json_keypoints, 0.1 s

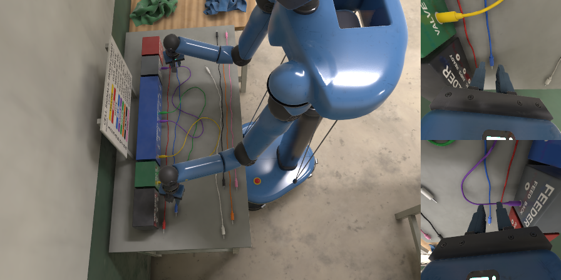R 505 -315 929, 8 -19 -98, 97 23 4, 27. L 508 385 930, 6 20 -98, -96 27 0, 27. Base. Camera 276 700 2343, 4 -38 -92, -100 4 -6
{"right": {"points": [494.6, -292.6, 1046.4, 481.9, -320.4, 928.0, 527.2, -309.8, 929.8]}, "left": {"points": [500.3, 361.1, 1047.0, 485.2, 391.5, 929.5, 530.0, 378.9, 929.7]}, "base": [0.0, 0.0, 0.000]}

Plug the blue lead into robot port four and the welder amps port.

{"right": {"points": [502.8, -343.2, 1038.5, 484.3, -370.2, 920.7, 530.6, -365.4, 921.5]}, "left": {"points": [504.9, 370.6, 1038.6, 485.6, 398.7, 921.2, 531.6, 391.9, 921.2]}}
